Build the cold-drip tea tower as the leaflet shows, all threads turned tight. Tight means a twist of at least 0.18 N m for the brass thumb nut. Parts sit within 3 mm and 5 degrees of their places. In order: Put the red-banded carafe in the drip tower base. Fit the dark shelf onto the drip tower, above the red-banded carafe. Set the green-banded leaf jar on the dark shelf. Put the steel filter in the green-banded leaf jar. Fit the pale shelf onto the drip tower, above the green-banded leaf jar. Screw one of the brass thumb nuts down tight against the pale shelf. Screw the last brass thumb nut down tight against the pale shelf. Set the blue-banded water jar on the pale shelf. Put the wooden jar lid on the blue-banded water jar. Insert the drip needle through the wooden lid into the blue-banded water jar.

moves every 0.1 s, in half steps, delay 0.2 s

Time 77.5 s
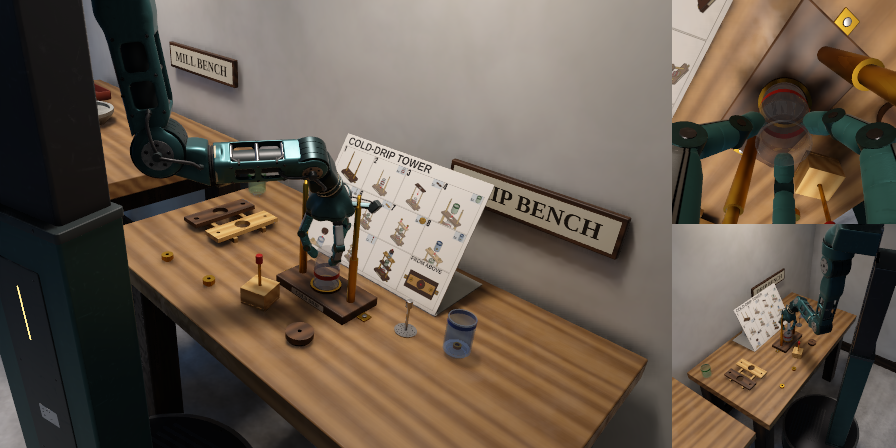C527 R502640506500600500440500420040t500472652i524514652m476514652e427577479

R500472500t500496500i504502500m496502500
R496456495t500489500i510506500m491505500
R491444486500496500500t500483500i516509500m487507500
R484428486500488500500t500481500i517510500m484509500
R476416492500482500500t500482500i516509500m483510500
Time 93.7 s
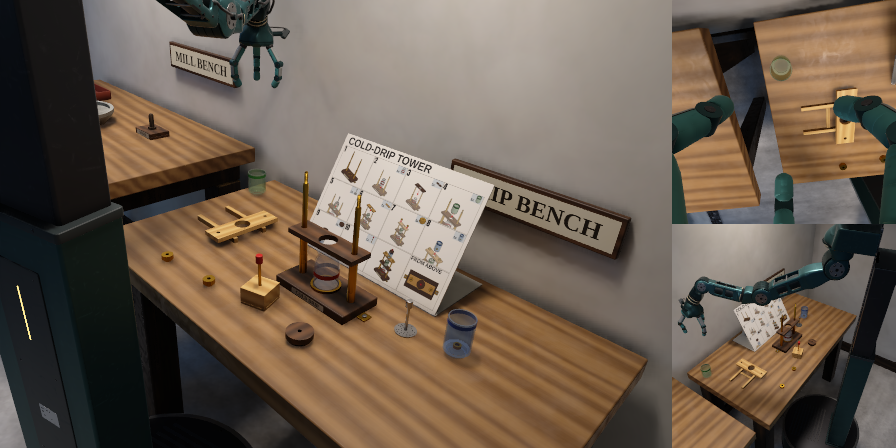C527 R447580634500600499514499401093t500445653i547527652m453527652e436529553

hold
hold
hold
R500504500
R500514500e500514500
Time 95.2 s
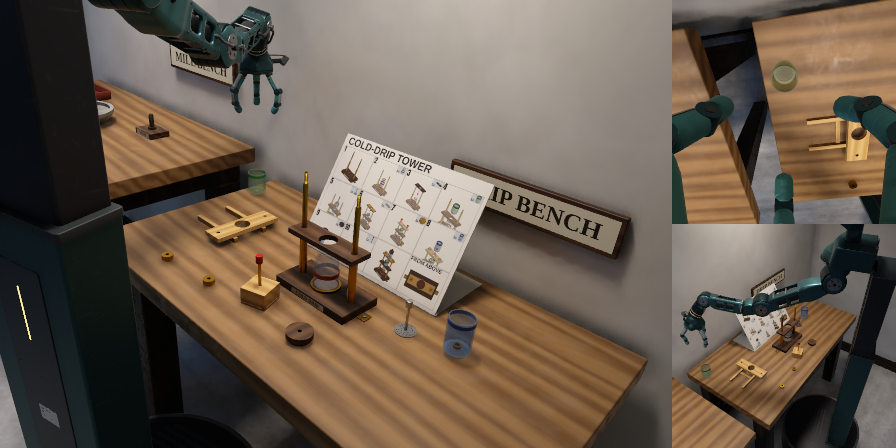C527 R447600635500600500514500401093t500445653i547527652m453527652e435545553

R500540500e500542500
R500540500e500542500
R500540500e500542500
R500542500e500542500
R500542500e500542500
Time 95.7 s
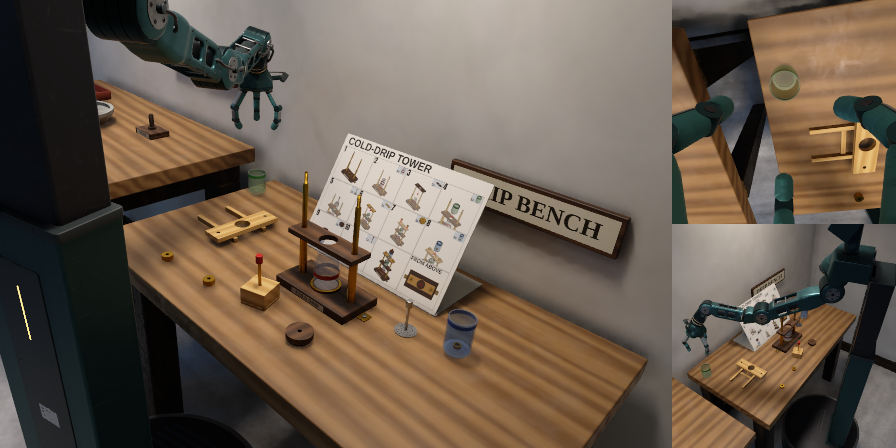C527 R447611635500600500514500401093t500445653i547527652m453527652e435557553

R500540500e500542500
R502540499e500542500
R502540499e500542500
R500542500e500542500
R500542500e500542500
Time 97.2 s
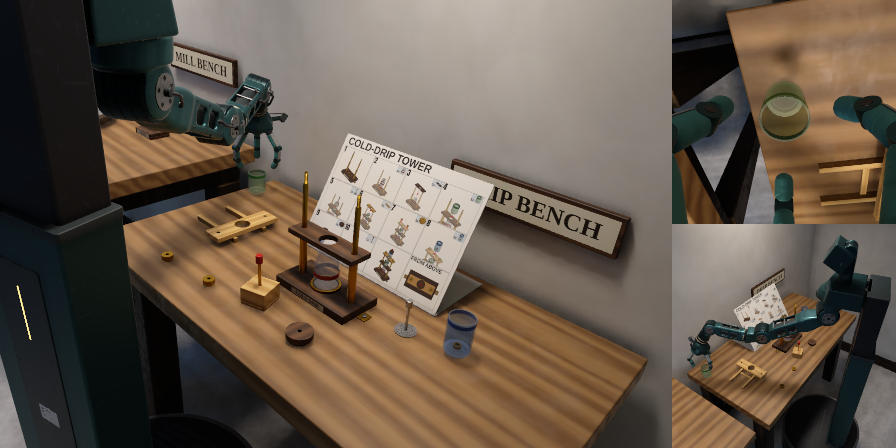C527 R447640635500600500514500401093t500445653i547527652m453527652e436588553

R499528498t500508500i492496500m508496500
R499538498t500503500i498499500m502499500
R499542498t500505500i493496500m507496500
R499536498t500502500i498499500m502499500
R502526499t500505500i496498500m504498500
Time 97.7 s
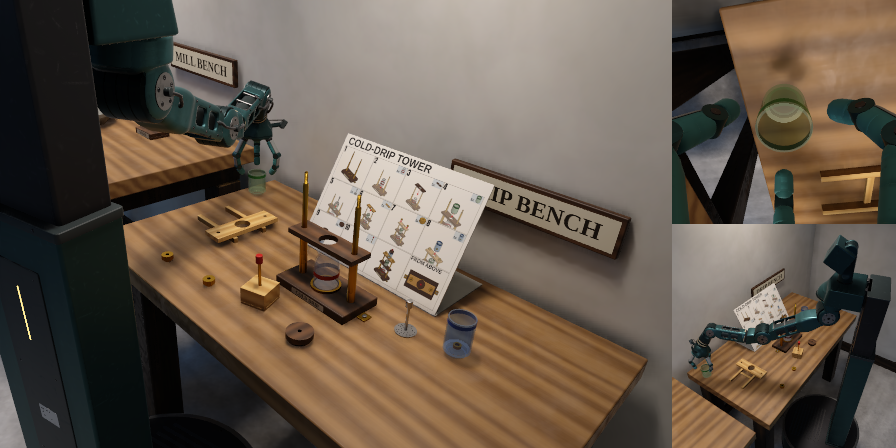C527 R447646635500600500514500401083t500450653i543525652m457525652e435589553

R502514499t500505500i497498500m503498500
Rt500503500i496498500
Rt500509498i488493498m512493498
R500500500499500498500t500502500i498499500m502499500
Ri501501500m499501500
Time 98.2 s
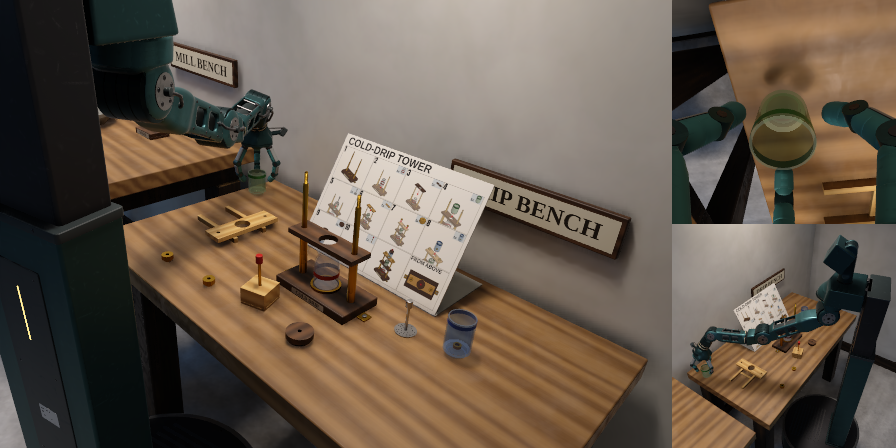C527 R447651635500600500514500401072t500455653i538522652m462522652e435590553

Rt500497501m495503501
Rt500502500i498499500m502499500
Rt500509500i491495500m509495500
Rt500512500i490494500m510494500
Rt500501500i499499500m501499500
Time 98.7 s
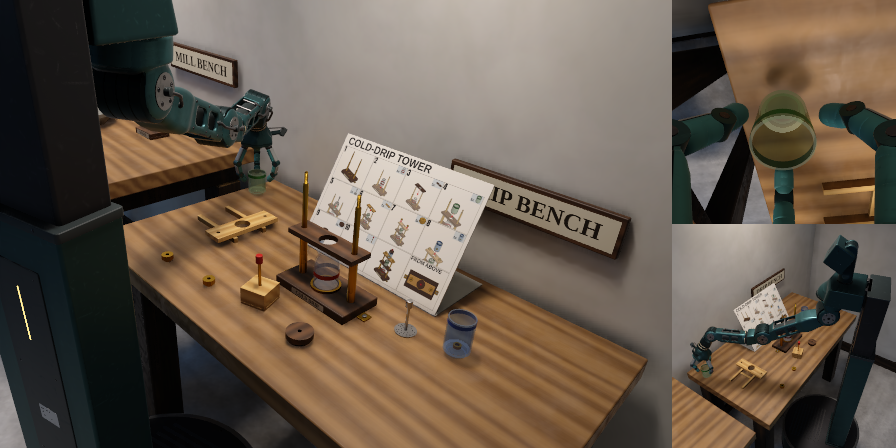C527 R447651635500600499514499401066t500458652i535520652m464521652e435589553

Rt500505498i494497498m506497498
Rt500509497i488493496m512493496
Rt500515496i483490494m517490494
hold
hold
hold
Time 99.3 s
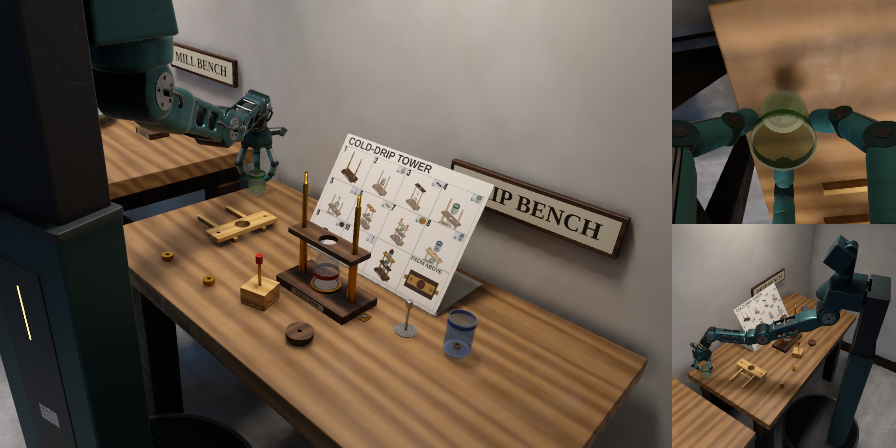C527 R447651635500600499514499401049t500467652i528516651m472516651e435589553

R500498500
R500490500e500492500
R500480500e500482500
R500470500e500470500
R500462500e500464500
R500454500e500464500
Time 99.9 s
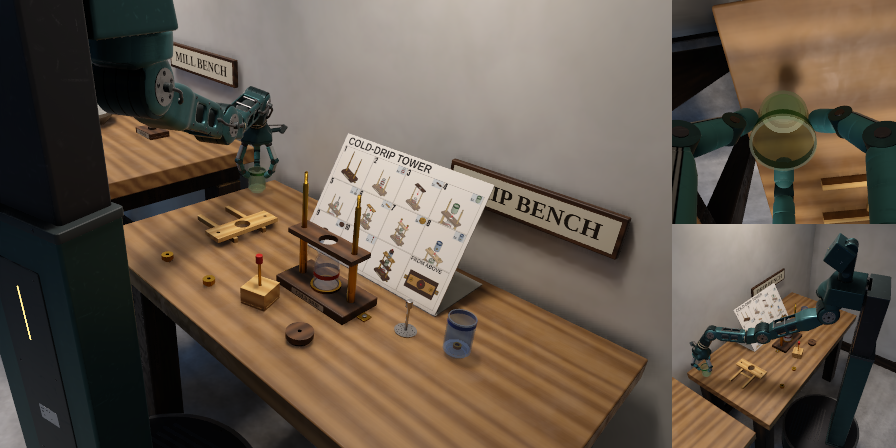C527 R447648635500600499514499401049t500467652i528516651m472516651e435588553

R500452500e499466498
R500460500e499466498
R499464498e500466500
R500466500e500462500
R500466500e500462500
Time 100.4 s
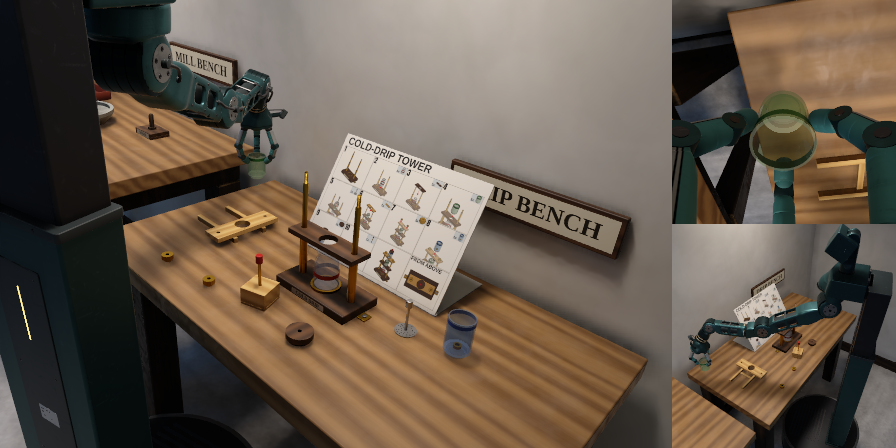C527 R447636635500600499514499401049t500467652i528516651m472516651e435578553

R500462500e502464499
R500464500e501464497
R500462500e502464499
R500464500e502464499
R500464500e502466499
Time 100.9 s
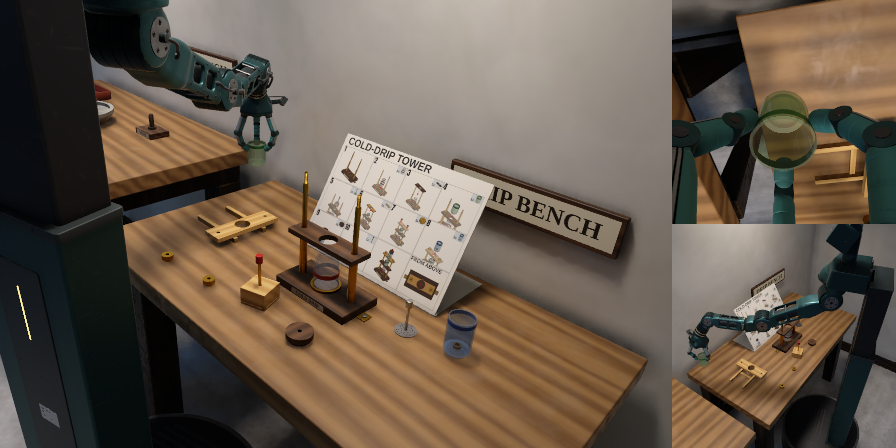C527 R447627635500600499514499401049t500467652i528516651m472516651e435568553

R500466500e501466497
R500464500e501466497
R499468498e501466497
R499464498e501462497
R500458500e500458500
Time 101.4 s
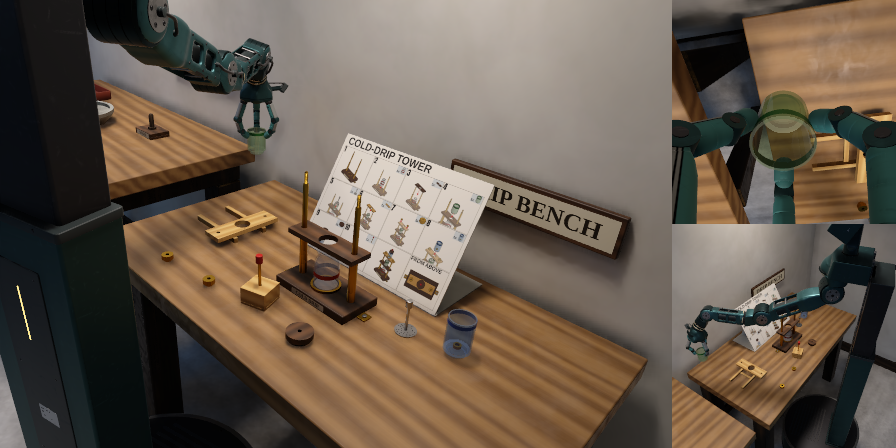C527 R447617635500600499514499401049t500467652i528516651m472516651e435559553

R500458500e500460500
R500460500e502462499
R500464500e502464499
R500466500e502464499
R500464500e502464499
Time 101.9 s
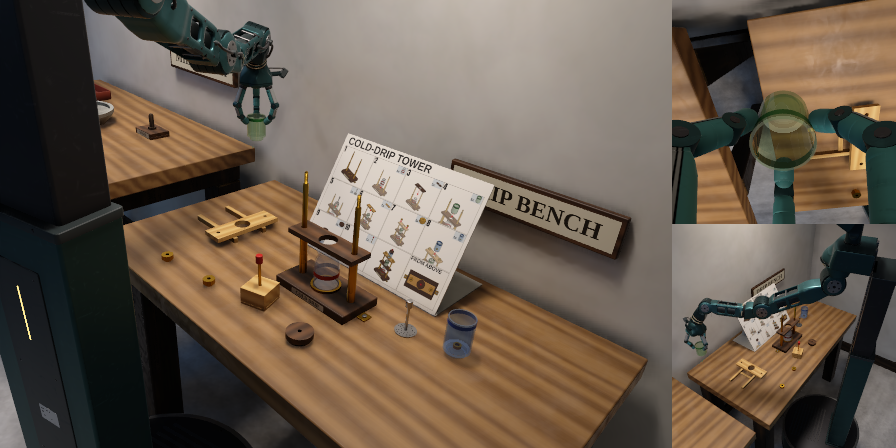C527 R447606635500600499514499401049t500467652i528516651m472516651e435548553

R500464500e502464499
R500464500e502464499
R500464500e502464499
R500464500e502464499
R500468500e502464499
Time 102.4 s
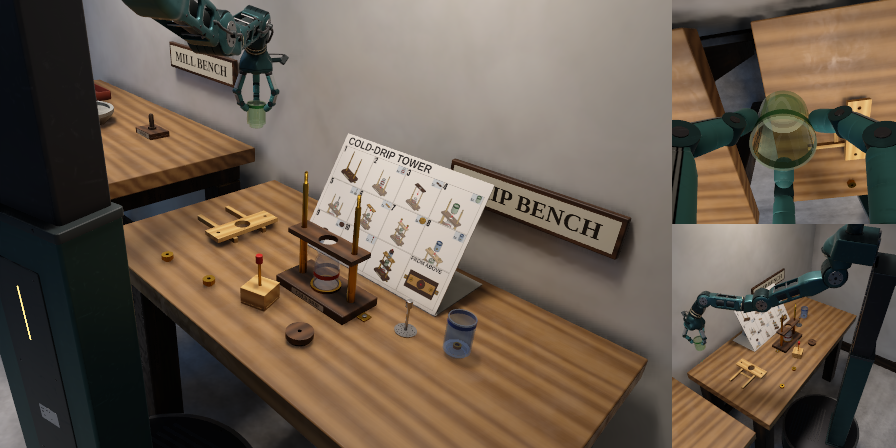C527 R447597635500600499514499401049t500467652i528516651m472516651e435539553

R500476500e502464499
R500484500e502474499
Re501488497
hold
hold
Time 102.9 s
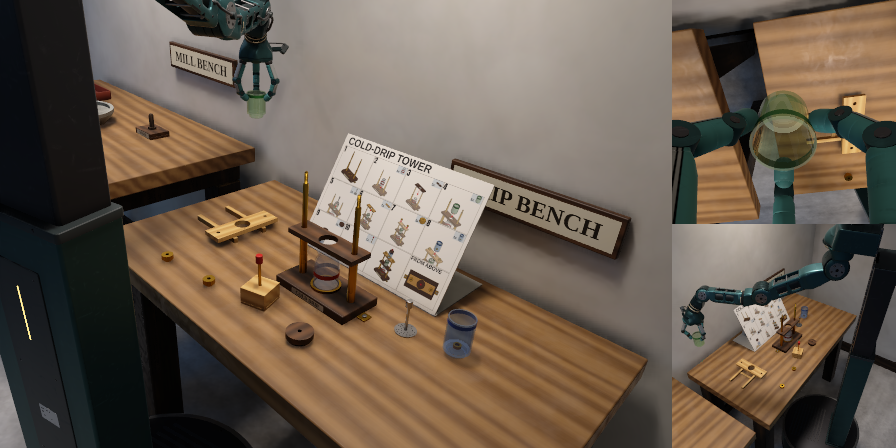C527 R447591635500600499514499401049t500467652i528516651m472516651e435530553

hold
R511496481500504500500
R524496462500508500500
R538498437500514500500
R547496419500518500500
R555496407500518500500
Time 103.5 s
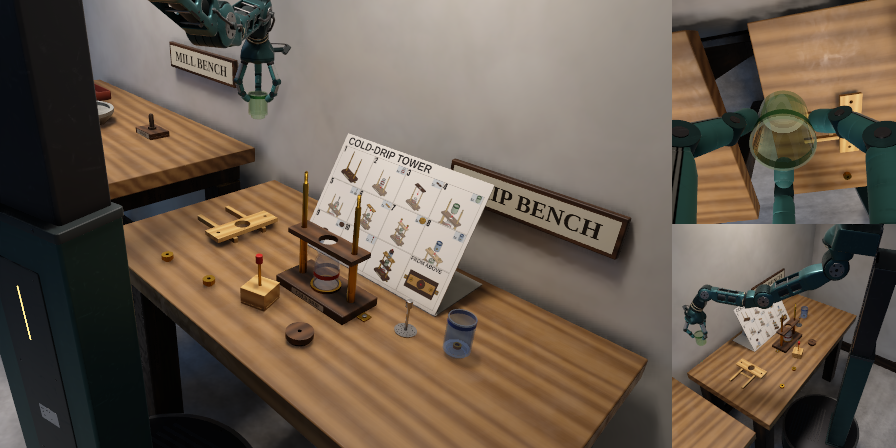C527 R449591631500600500511500401049t500467652i528516651m472516651e436536549

R556496406500518500500
R557498408498518501500
R557500408498518501500
R557498408498518501500
R556498406500518500500
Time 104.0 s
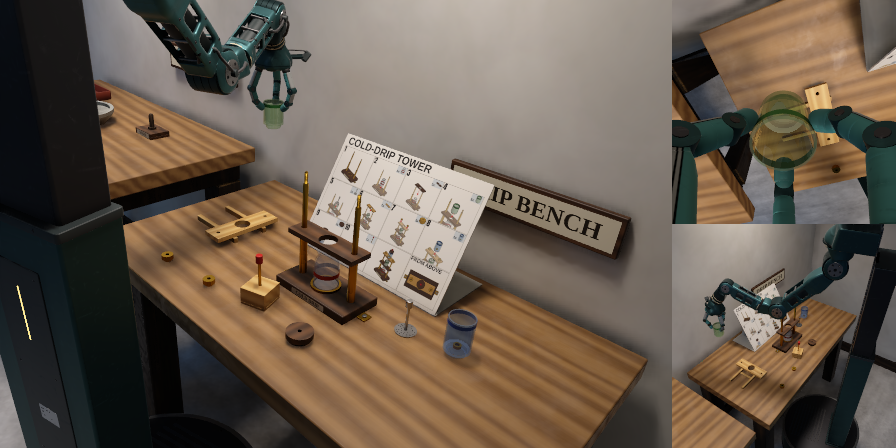C527 R463590607500600500494500400049t500467652i528516651m472516651e440555531

R556498404499518498500
R556498404497518499500
R555496407498516501500
R554498405498516501500
R551498404498518501500
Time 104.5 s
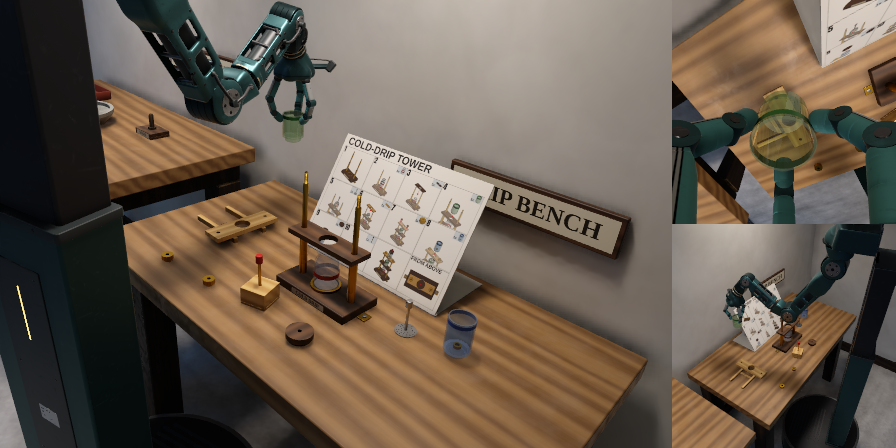C527 R478590581500600500477500403049t500467652i528516651m472516651e443565516

R548496403499518498500
R546496402499518498500
R545496400498518501500
R542496399498520501500
R540496400500520500500
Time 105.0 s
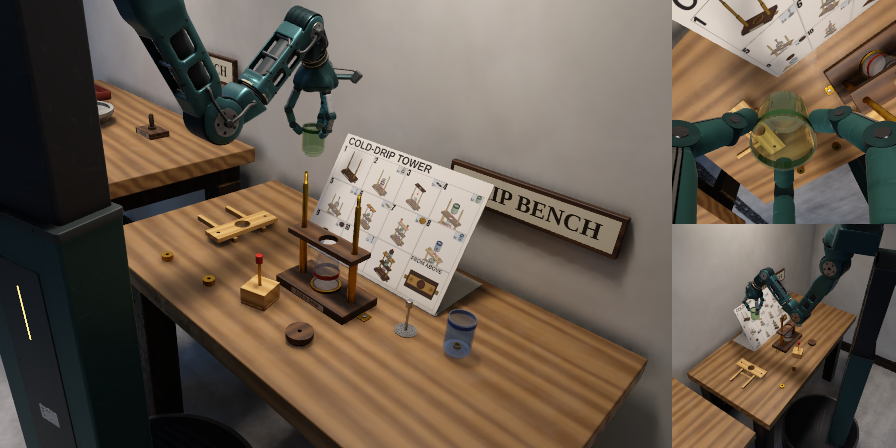C527 R492589555500600501462501408049t500467652i528516651m472516651e445570502

R537498398500520500500
R532502396498522501500
R523510396497522499500
R515524397497522499500
R504548413498522501500
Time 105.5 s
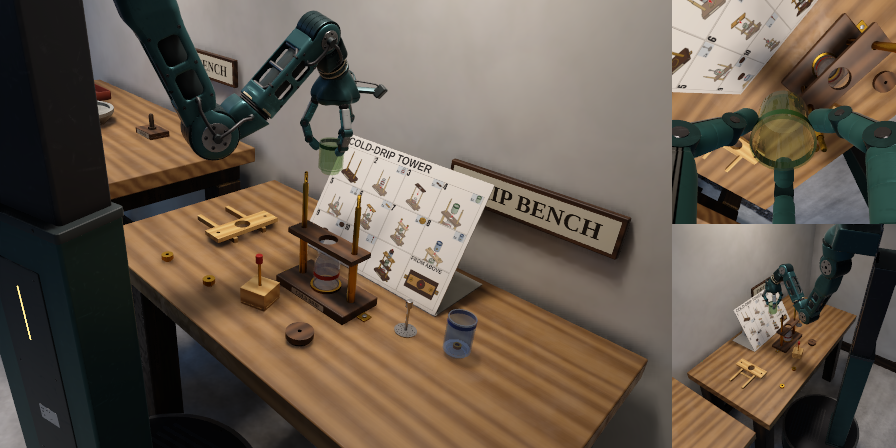C527 R502589527500600501445501417049t500467652i528516651m472516651e446572490

R496570433500518500500
R493582459499510498500
R495584480497506499500
R496566493
R499544498
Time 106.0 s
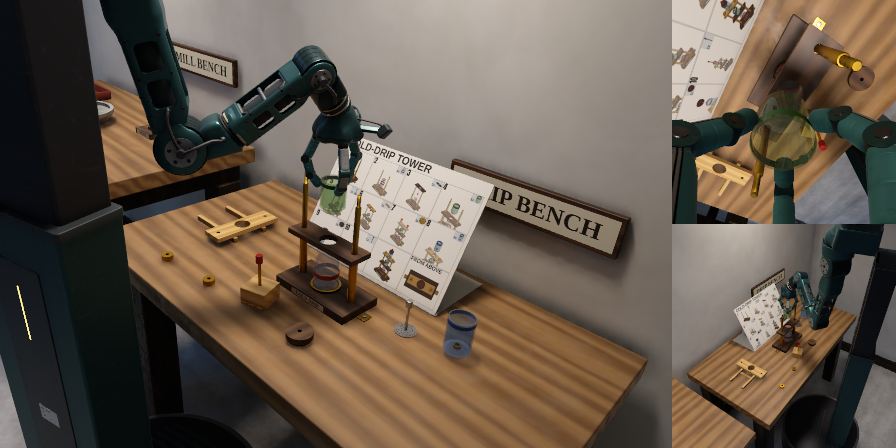C527 R503603507500600501431501427049t500467652i528516651m472516651e434576481

R500522500t500513496i485493495
hold
hold
hold
hold
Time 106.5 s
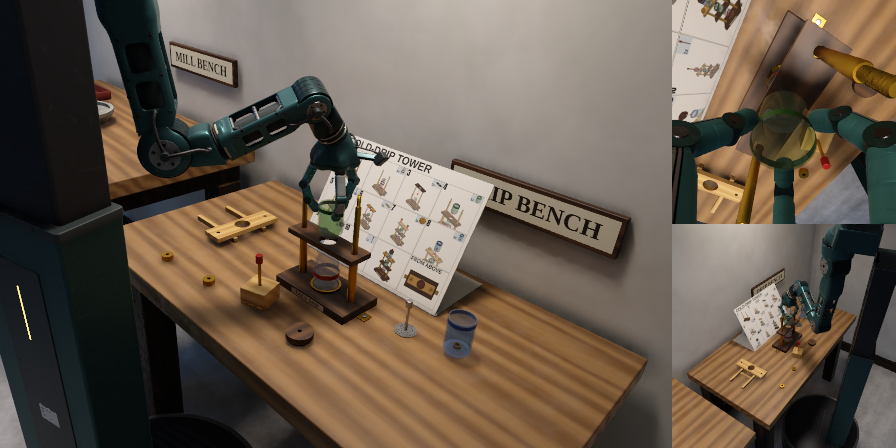C527 R503614506500600500430500428049t500467652i528516652m472516651e430577480

hold
R498504501
R497508499502500499500
R496510497
R497510499
R498510501i485493495
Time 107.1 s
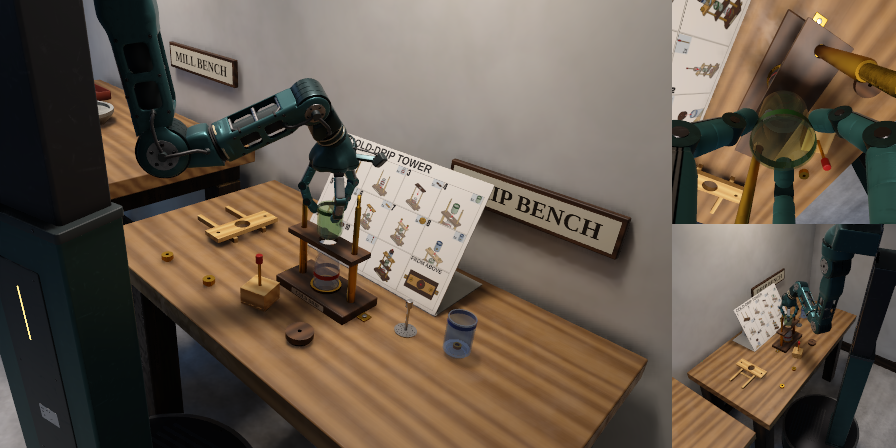C527 R503615506500600500431500428049t500467652i528516652m472516651e429577480

R500510500499500498500i485493495
R500510500i485493495
R500510500i485493495
R500510500i485493495
R500510500i485493495
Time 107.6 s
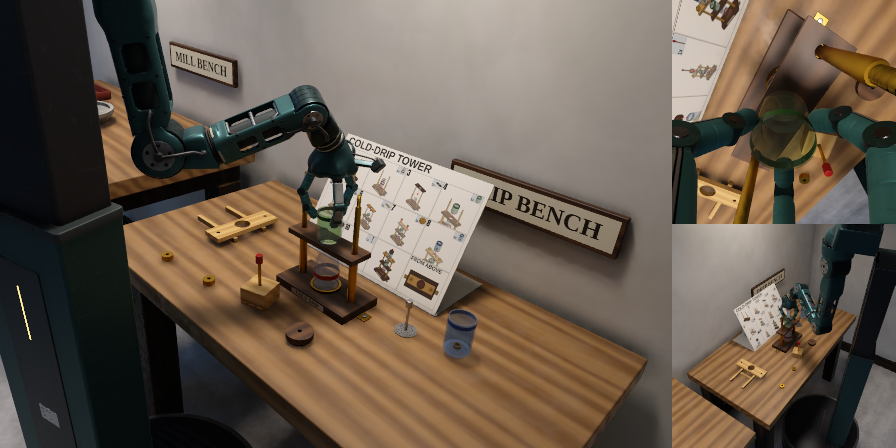C527 R502618505501600500430501428049t500467652i528516652m472516651e427577479

R500506500i485493495
R500502500i485493495
Ri485493495
Ri485493495m515491495
Rt500511496i488494496m512493496
Rt500504499i495498499m505497499
R500500500t500499500i501500500m499500500
Rt500499500
R500496500t500498500i501501500m498501500
R500484500t500498500i502501500m498501500
R500468500t500495500i505503500m496503500
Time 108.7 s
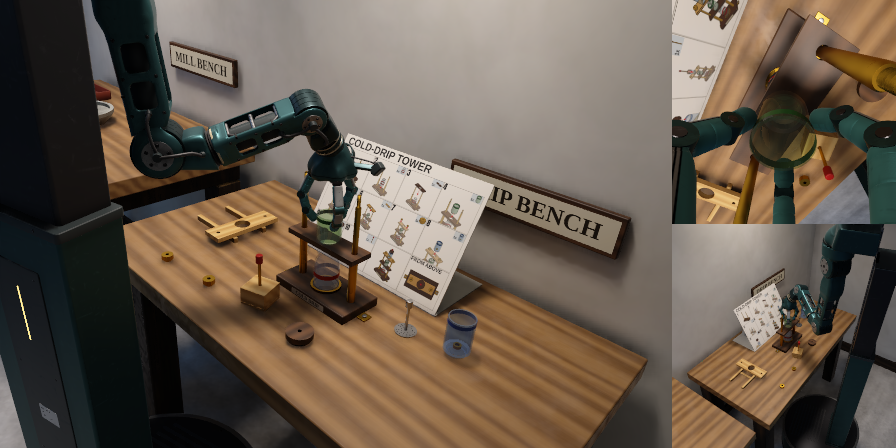C527 R502619505501600500430501428052t500465652i529517652m470517652e427577479

R500444491t500494500i506504500m494503500
R500422482501502502500
R503414465501504502500
R509416451500506500500
R521428439498506501500
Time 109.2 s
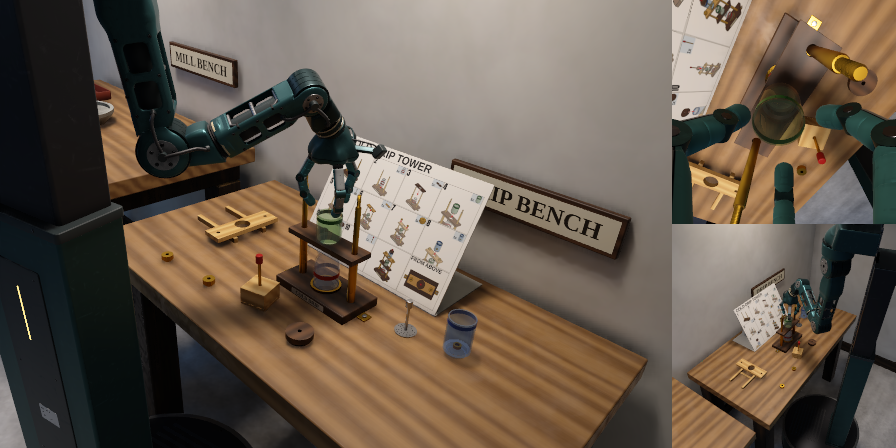C527 R502608504501600501430501428065t500459652i535520652m465520652e430577480

R536444432499506503500
R554472432
R569500435498504501500
R575530448
R575550461500502500500
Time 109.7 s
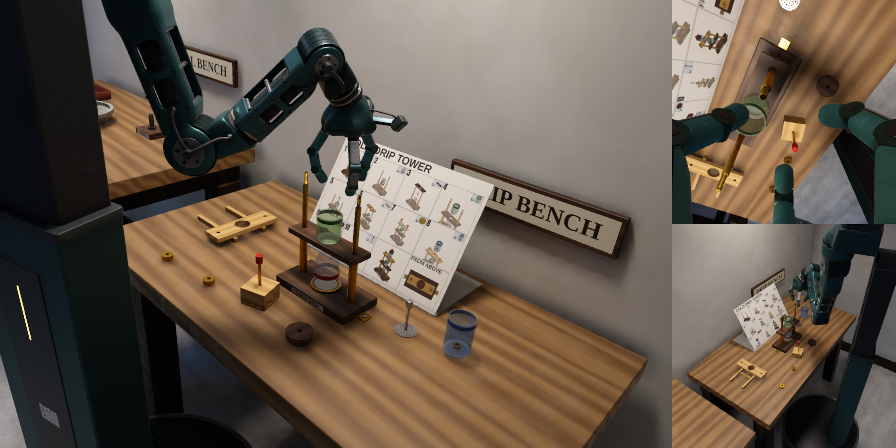C527 R510591488500600501427501432067t500458652i536521652m464521652e444574477

R570566475
R565574482499502498500
R561582488499504498500
R556586493499504498500
R549590496498504496500
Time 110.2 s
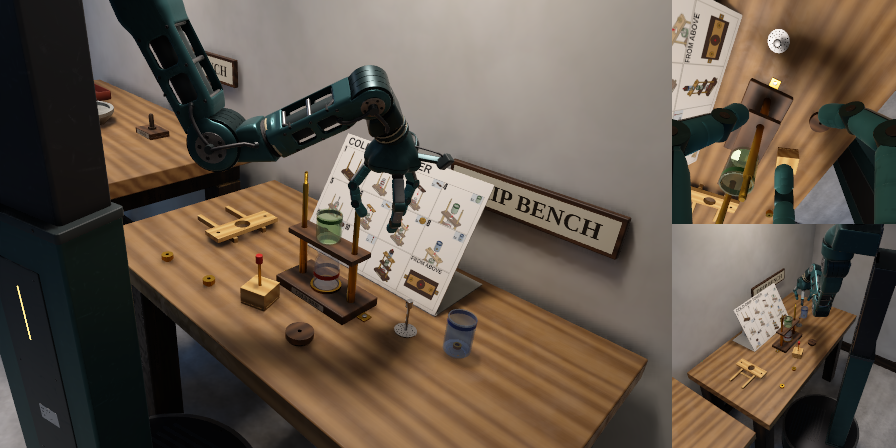C527 R529604477499600501425500433067t500458652i536521652m464521652e455570473

R544590499498504496500
R534588501499506498500
R526580503
R514562502
R505540502499502498500
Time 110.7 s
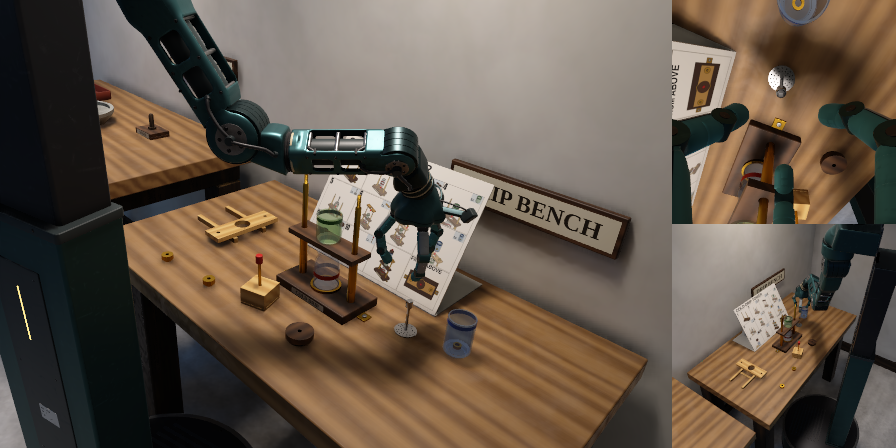C527 R542628476499600500422499437067t500458652i536521652m464521652e463565472

R501520502
R501506502
hold
hold
R498514501t500505500i496498500m504498500
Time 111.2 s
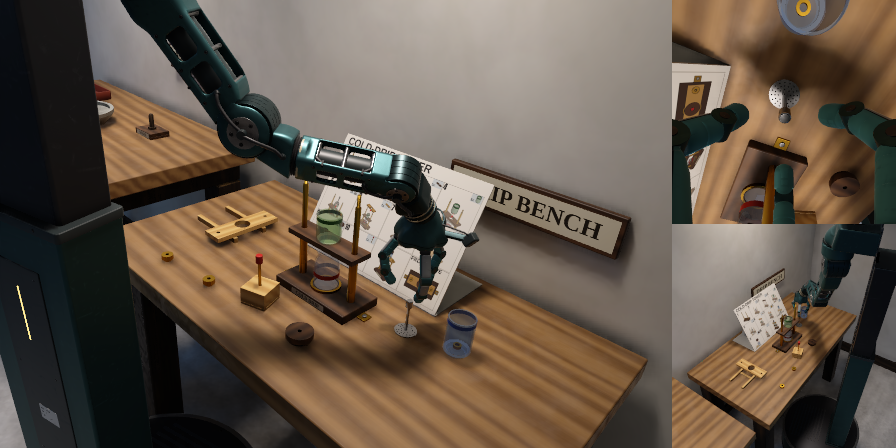C527 R544637476500600500421500438067t500458652i536521652m464521652e467563472

R497526499t500510500i492495500m508495500
R499536498t500512500i490494500m510494500
R500542500501500497500t500512500i490495500m509495500
R500536500t500505500i492496500m508495500
R500524500t500505500i497498500m503498500
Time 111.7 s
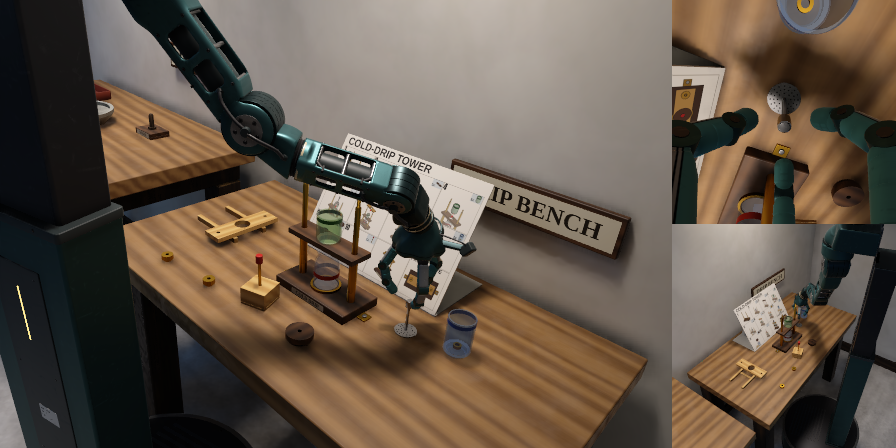C527 R544644476500600500422500438049t500468652i528516652m471517652e469562472

R500512500i497498500m503498500
hold
Rt500506498i492496498m507496498
Rt500501500i499500500m500500501
Rt500504498i495497498m505497498
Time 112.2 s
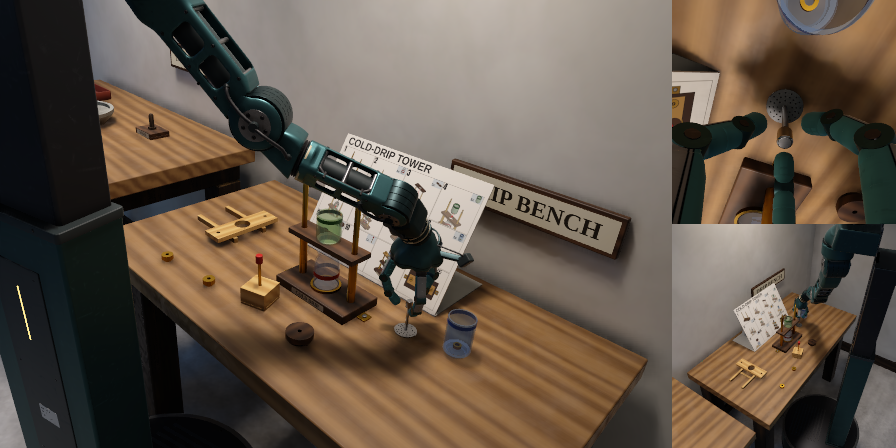C527 R544648476501600500422501438035t500475652i522513652m477513652e472559472

Rt500502501i499499501m501499501
Rt500508501i494496501m506496501
Rt500509502i493496502m507496502
Rt500509501i492495501m509495501
Rt500504498i494497497m506497497
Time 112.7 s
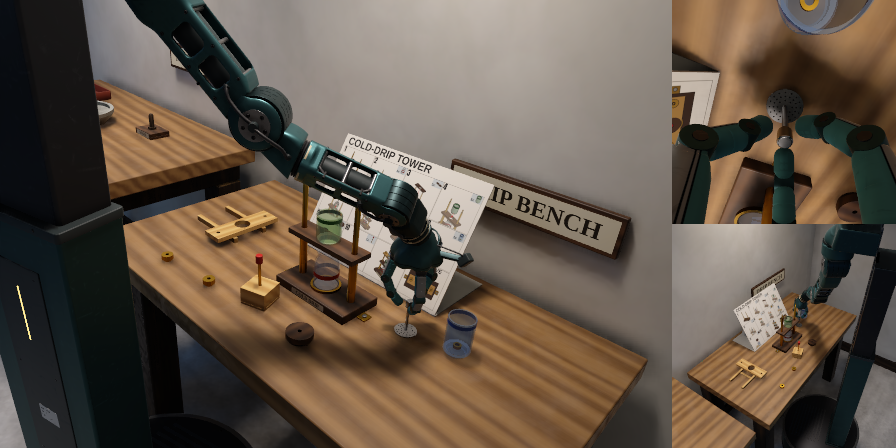C527 R544648476501600500422501438022t500482652i516509652m482510652e472559472

Rt500509495i488493493m512493493
Rt500511494i486492492m513492492
Ri487492493
Ri487492492m513493493
R500496500t500510495
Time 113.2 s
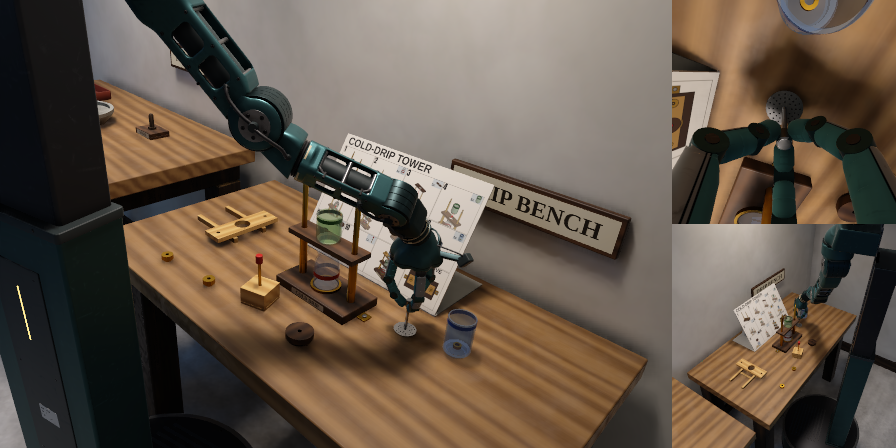C527 R544648476501600500422501438009t500488652i511506652m488507652e472559472

R500482500t500511494i486492491m513492492
R500464504
R497440517
R491422531498498501500i486491491m514492491
R486416545i485491491
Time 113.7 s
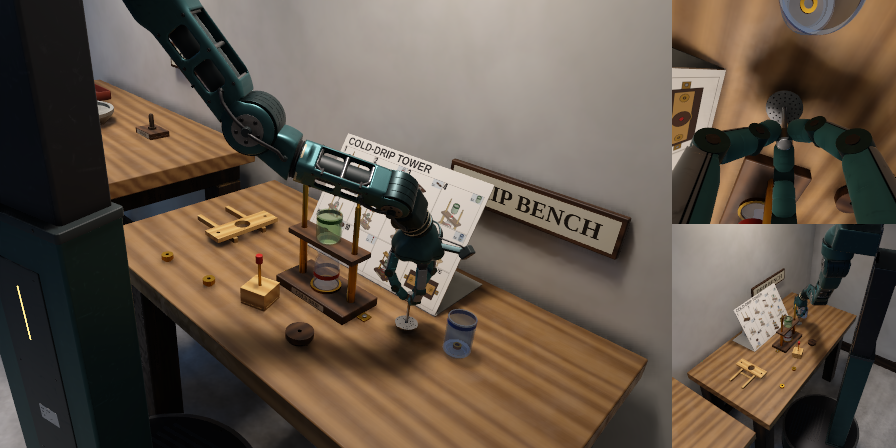C527 R544643477501600500422501438009t500488652i511506652m488507652e469561472

R482416553501496502500
R477418558501494502500
R473420558500494500500
R467422556500494500500
R461422552501492502500
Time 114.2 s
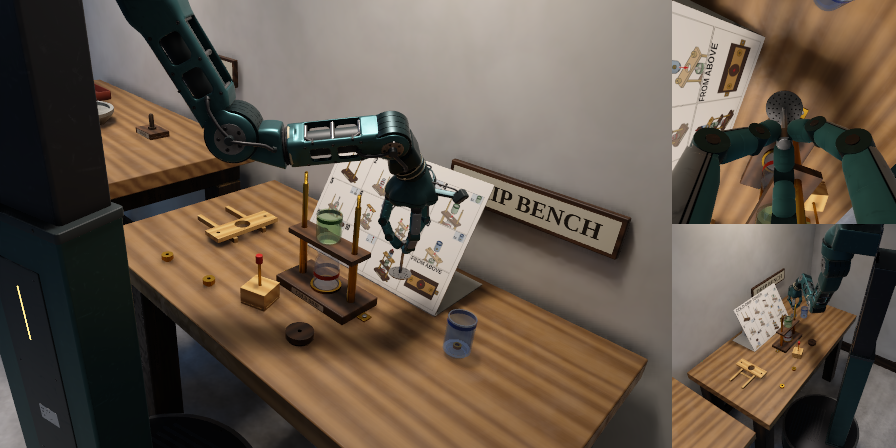C527 R539620490501600500424500435008t500488652i511506652m489507651e460567477

R454422547501490502500
R448426543499488503500
R438430537499488503500
R429434528501486502500
R419446517501486502500
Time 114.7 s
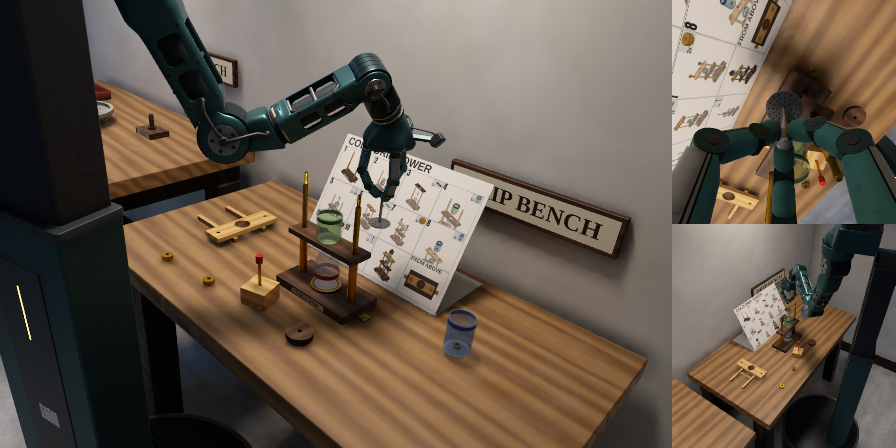C527 R527600503500600499430500429008t500488652i511506652m489507651e455570482

R415464508501486502500
R423494502501486502500
R437522498499490503500
R463532498499494503500
R488530499
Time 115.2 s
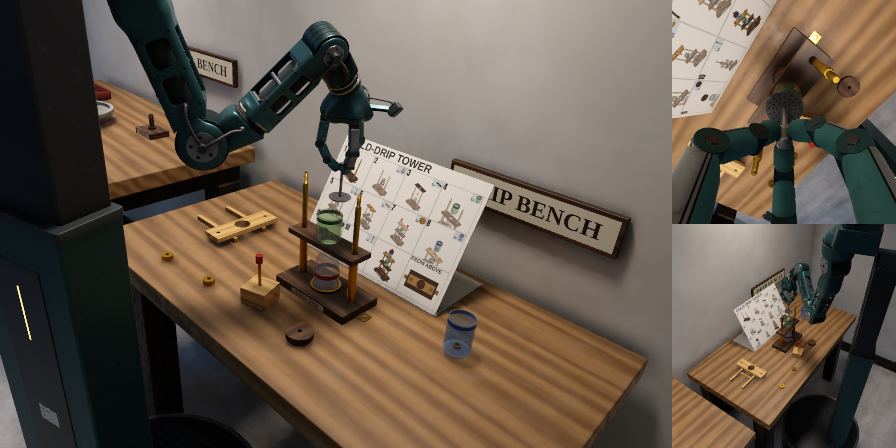C527 R506591506500600500439500421008t500488652i511506652m489507651e445573482

R500518500
hold
hold
R500500500
hold
R500504500501500497500
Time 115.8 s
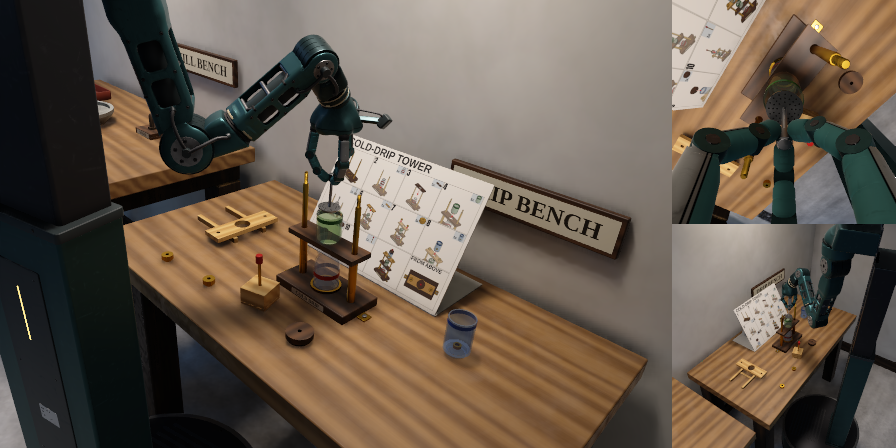C527 R502596506499600500440499420008t500488652i511506652m489507651e439575481

R500510500500500496500
R497512499499500494500t500512494i486490491m513491492
R498510501i486490491m513491492
R498510501501500497500i486490491m513491492
R500510500i486490491m513491492
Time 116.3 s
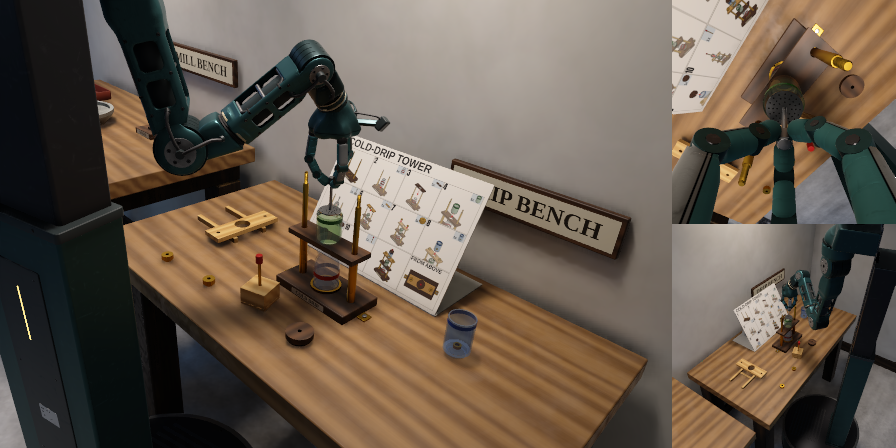C527 R502598506502600499440501420008t500488652i511506652m489507651e436576481

R500512500i486490491m513491492
R500510500i486490491m513491492
R500506500i486490491m513491492
Ri486490491m513491492
Ri486490491m513491492
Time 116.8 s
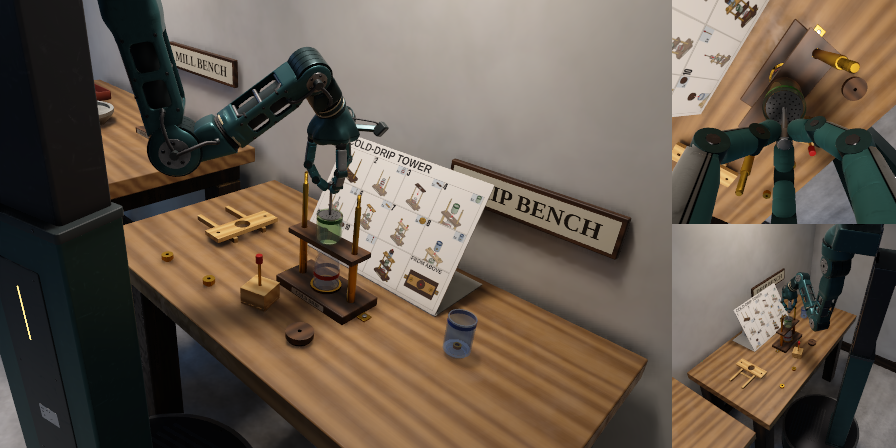C527 R502601506503600500440502420008t500488652i511506652m489507651e434576480

Ri486490491m513491492
R500502500i486490491m513491492
R500518500i486490490m513491492
R500534500i486490490m513491492
R500544500i486490490m513491492
R500546500i486490491m513491492
R500540500i486490491m513491492
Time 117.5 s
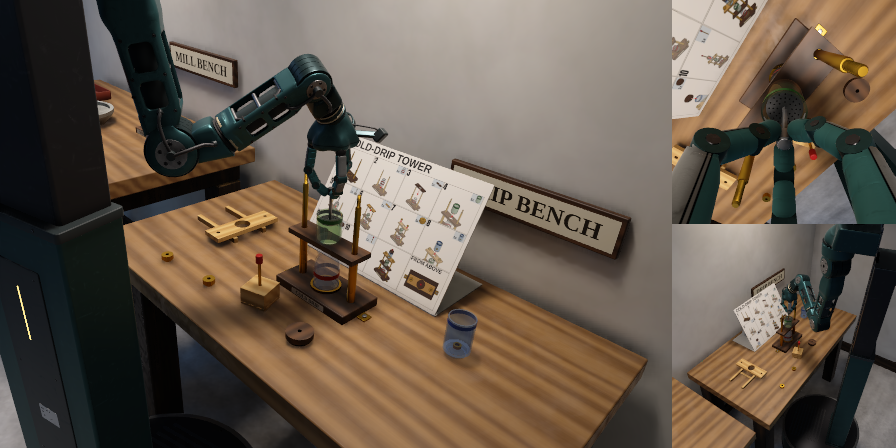C527 R502605506503600500440502420008t500488652i511506651m489507651e432576480

R500528500i486490491m513491492
R500512500i486490491m513491492
Ri486490491m513491492
R500502500i486490491m513491492
R500502500i486490491m513491492
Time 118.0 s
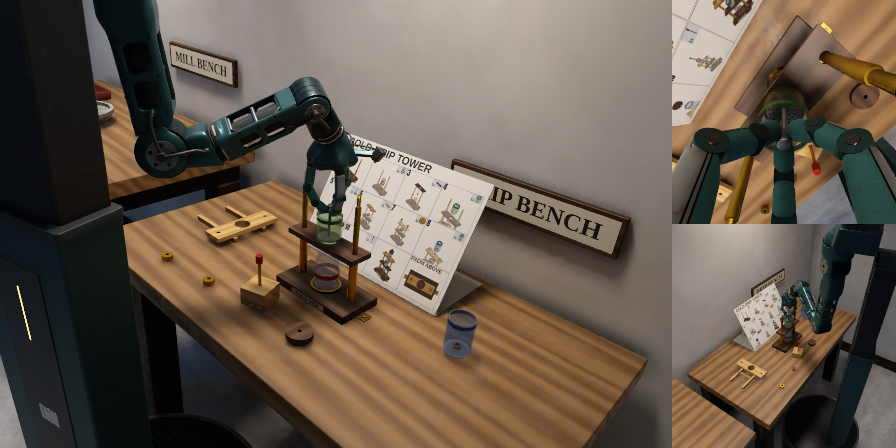C527 R502613506503600500440502420008t500488652i511506651m489507651e429577479

Rt500509496i489492494m510493495
Rt500503498i496497498m503498498
R500500500t500499500i501500500m499500500
Rt500499500m499501500
R500496500t500498500i501501500m499501500
R500482500t500498500i502501500m498501500
R498466501500498500500t500494500i505503500m495503500
R493454508500492500500t500488500i510506500m490506500
R482450518500486500500t500484500i514508500m486508500
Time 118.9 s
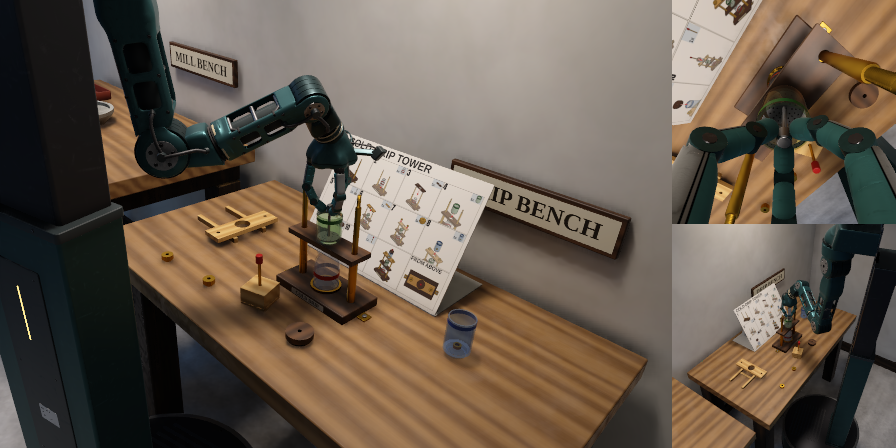C527 R502612506503600500440502420014t500485652i513508652m486508652e429577480

R469456533498476501500t500481500i517510500m484510500
R462466550498468501500t500481501i517510501m483510501
R459480562498464501500t500481500i517510500m483510500
R460494568499462503500t500482500i517510500m483510500
R463508574499462503500t500484500i515509500m485508500
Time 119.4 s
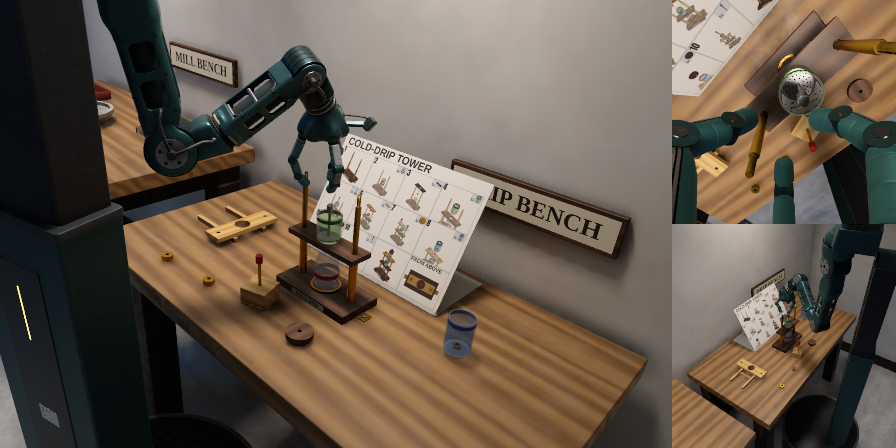C527 R496600512503600500455501411056t500463652i531518652m469518652e432576481

R462520577501462502500
R460532577501462502500i505503500
R457538576501462502500
R456544575500464500500
R455548571500464500500
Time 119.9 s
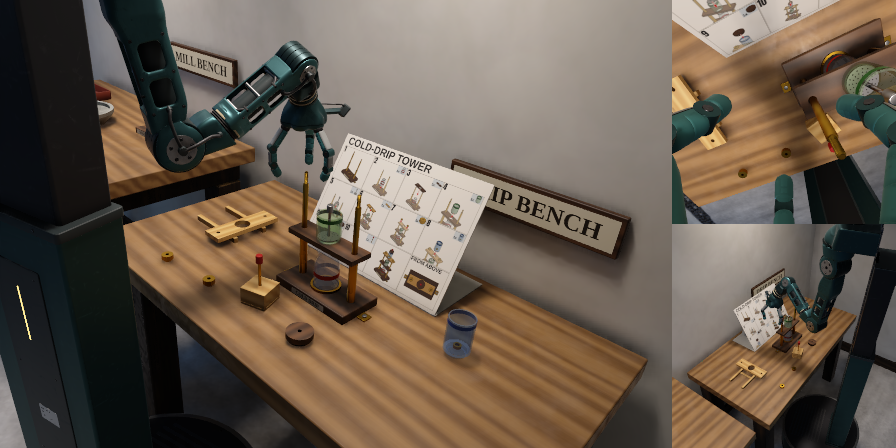C527 R486603532502600499489500401099t500442653i550529653m450529653e432576485

R453552567501462502500
R452554561501462502500
R449556556501464502500
R447556550501464502500
R444556545501462502500
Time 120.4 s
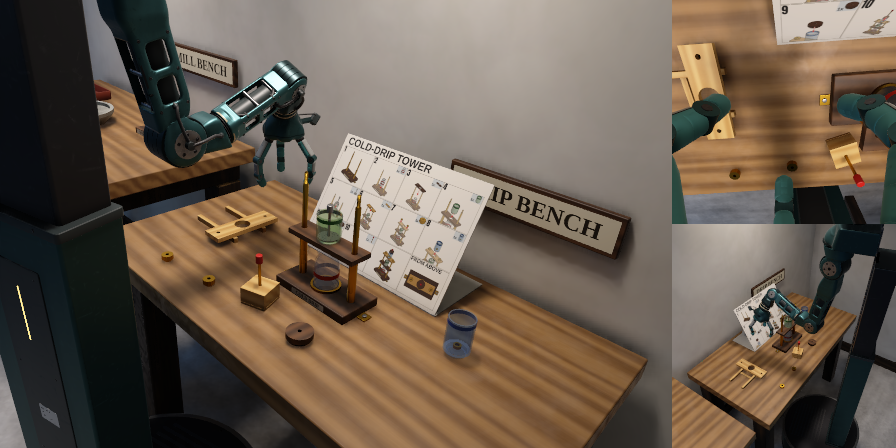C527 R473617551502600499524498403100t500442653i550529653m450529653e431576490

R442556541503462501500
R440560536503464501500
R441562529501464502500
R443566521501466502500
R453566514501472502500
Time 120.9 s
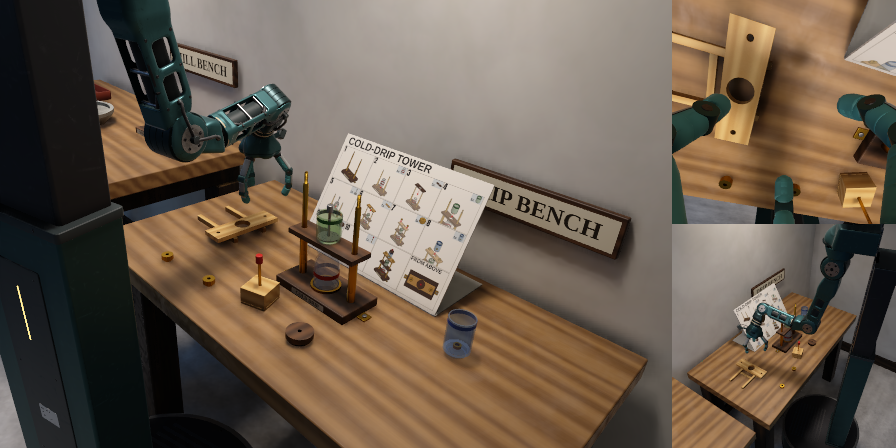C527 R458633563502600500556499417100t500442653i550529653m450529653e430575494

R472556507501484502500
R488538503
R498520501
hold
hold
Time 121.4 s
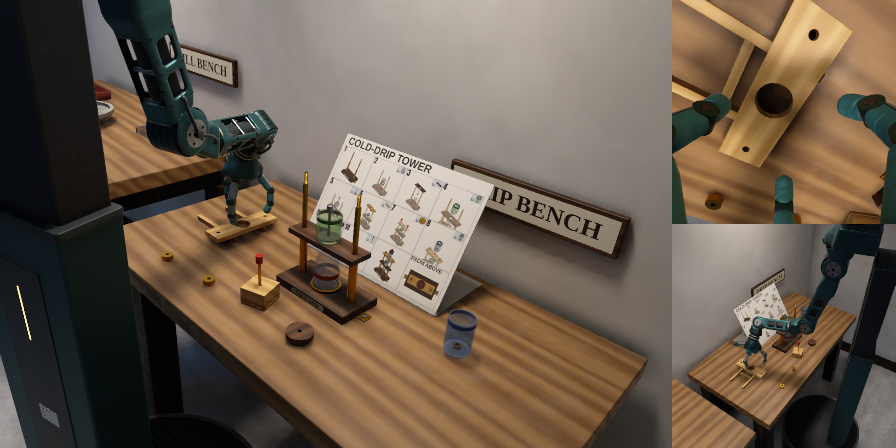C527 R447648567501600499571499430100t500442653i550529653m450529653e430574498

hold
R499512498
R499524498
R500534500500498500500
R501538502
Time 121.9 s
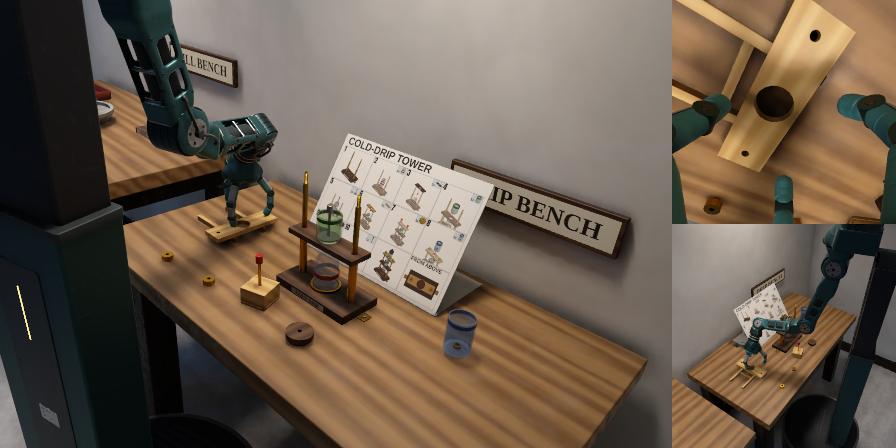C527 R447650567500600500571500430100t500442653i550529653m450529653e430574498

R500534500
R500524500
R500512500
hold
hold
